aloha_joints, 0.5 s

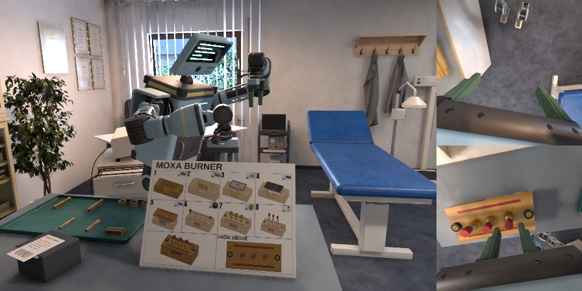R joints 93 63 -67 93 -96 101 95, 491 -417 170, 0 -1 -100, -92 -39 0, 34. L joints 121 18 -68 91 105 -115 80, 428 60 374, 0 0 -100, 0 100 0, 110. Torso joints 475. Base. Camera 1009 -1420 512, -46 86 -21, 88 47 -1
[2.114, 0.308, -1.194, 1.593, 1.839, -2.003, 1.390, 1.00, 1.621, 1.095, -1.167, 1.630, -1.684, 1.759, 1.667, 0.31, 0.475, 0.000, 0.000, 0.000]

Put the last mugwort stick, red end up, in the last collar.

[2.113, 0.308, -1.195, 1.592, 1.839, -2.003, 1.389, 1.00, 1.760, 1.214, -1.117, 1.758, -1.546, 1.929, 1.704, 0.75, 0.476, 0.000, 0.000, 0.000]
